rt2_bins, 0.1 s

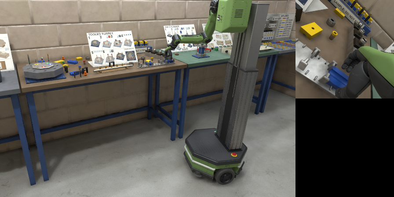R 356 -441 904, -10 -2 -99, 33 -95 -1, 51, tips 14 14 125, 24 80 126, 6 79 125, -10 42 62. Base. Camera 949 1644 1472, -18 -90 -41, -98 18 3

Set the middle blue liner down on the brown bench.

0 129 128 136 125 129 126 106 128 128 128 128 128 128 128 128 128 128 128 128 128 128 128
